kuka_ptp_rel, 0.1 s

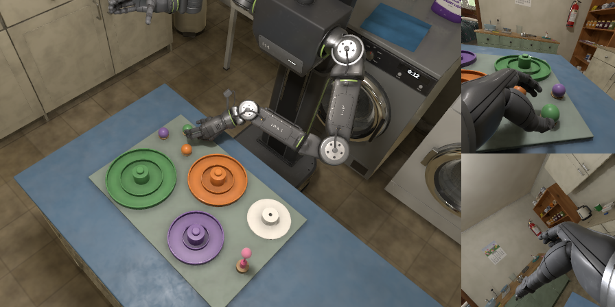R joints 125 52 -104 123 18 -81 171, 579 -189 470, 92 40 0, 39 -90 21, 81, tips 13 -10 103, 18 89 104, 3 90 105, -11 90 102, -24 88 86. L joints 48 33 -75 119 5 -54 118, 490 -53 57, 18 -76 -62, -98 -16 -9, 49, tips 13 -8 105, 20 -70 105, 6 -70 105, -8 -34 56, -18 -33 50. Torso joints 666. Base. Camera 1065 539 1076, -47 -34 -81, -68 73 8

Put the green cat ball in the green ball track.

L: PTP_REL {A1 -0.57, A2 -1.03, A3 -0.12, A4 -1.27, A5 -0.87, A6 0.39, A7 0.05}
L: GRIP(44.5)
L: SET_thumb({thumb_x -0.1, thumb_y -3.7, thumb_z 0.0})
L: SET_index({index_x 0.0, index_y 3.3, index_z 0.0})
L: SET_middle({middle_x 0.0, middle_y 3.2, middle_z 0.0})
